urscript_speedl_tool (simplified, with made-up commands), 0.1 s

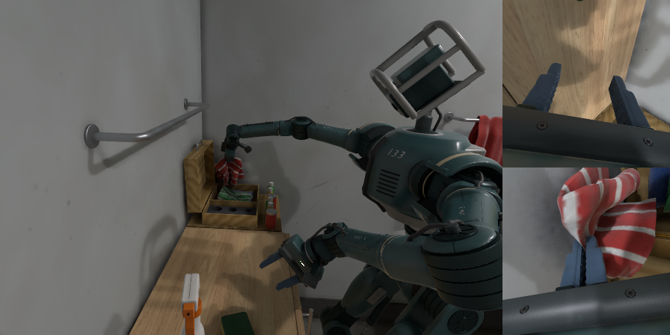R -97 400 1400, -12 77 63, -8 63 -78, 3. L 72 485 630, -66 69 29, -63 -72 28, 58. Base. Camera 585, 1 30 95, 100 -3 0

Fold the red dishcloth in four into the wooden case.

right: speedl(in_tool([0.009, 0.022, -0.002, 0.19, 0.02, -0.02]), a=5)
right: rq_move(255)
left: speedl(in_tool([0.000, 0.000, 0.000, 0.00, 0.00, 0.00]), a=5)
left: rq_move(120)
set_base([0.000, 0.000, 0.00])
